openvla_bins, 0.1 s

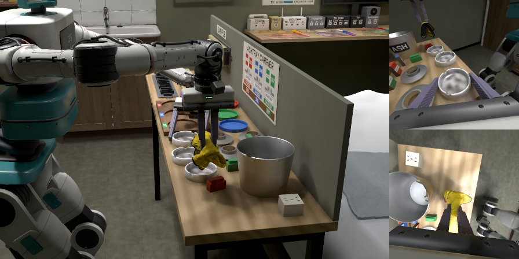R 36 51 1195, 2 92 38, -99 7 -11, 18. L -29 28 1533, -16 78 -61, -98 -7 18, 96. Base. Camera 606, 0 -93 -36

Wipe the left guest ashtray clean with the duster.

124 121 145 129 133 128 18 128 128 128 128 128 128 171 128 128 128
